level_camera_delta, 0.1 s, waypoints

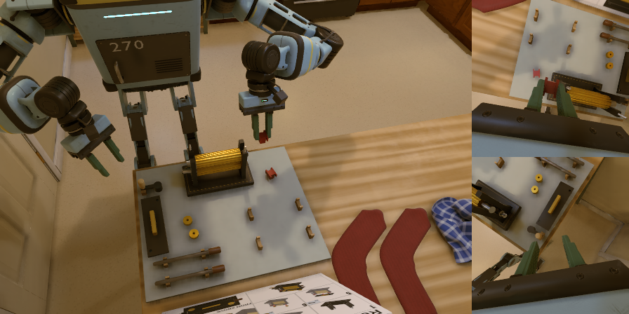R -289 692 478, 37 90 -22, -52 0 -86, 44. L 102 667 576, 10 93 -37, -97 0 -26, 23. Base. Camera 872, 4 80 60, 100 -4 0

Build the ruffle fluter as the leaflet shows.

R500500500500500500500 L464505503500500500477 B500499500
